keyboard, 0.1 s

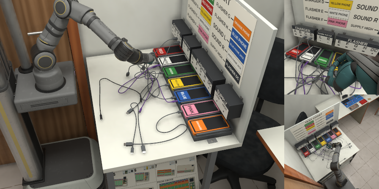R 5 795 1157, -8 82 57, 99 1 13, 0, tips 15 34 90, 17 41 91, 6 38 53. Base. Camera 1760, -1 65 76, 100 1 0

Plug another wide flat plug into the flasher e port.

> a2 f2 s2 k4 e1
